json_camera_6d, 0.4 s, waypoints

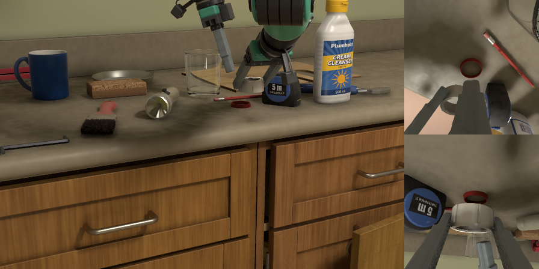R 106 -114 1299, -24 43 87, -95 9 -30, 54. L 61 -152 1340, 30 94 16, 31 -26 92, 0. Base. Camera 1349, 0 -96 -27
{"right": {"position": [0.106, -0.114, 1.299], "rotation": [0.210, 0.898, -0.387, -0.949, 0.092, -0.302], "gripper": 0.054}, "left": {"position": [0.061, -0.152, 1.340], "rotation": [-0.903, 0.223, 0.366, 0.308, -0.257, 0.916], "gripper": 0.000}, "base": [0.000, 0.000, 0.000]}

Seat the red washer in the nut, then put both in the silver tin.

{"right": {"position": [0.104, -0.115, 1.299], "rotation": [0.217, 0.898, -0.383, -0.944, 0.093, -0.317], "gripper": 0.044}, "left": {"position": [0.064, -0.143, 1.341], "rotation": [-0.903, 0.222, 0.367, 0.308, -0.259, 0.916], "gripper": 0.000}, "base": [0.000, 0.000, 0.000]}
